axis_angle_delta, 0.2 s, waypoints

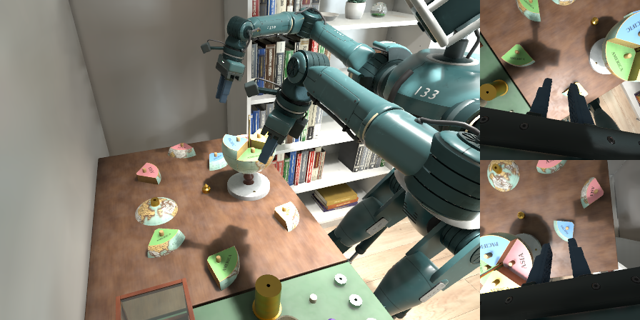R 507 -336 250, 31 5 -95, 19 -98 1, 26. L 454 34 253, 28 -20 -94, -58 -82 0, 26. Base. Camera 620 614 616, -15 -83 -53, -98 18 -1

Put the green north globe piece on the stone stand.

right position: -0.1 0.0 0.0; rotation: 0.44 -0.86 -0.25 0.1
left position: -0.1 0.0 0.0
base: 0.0 -0.1 5.3
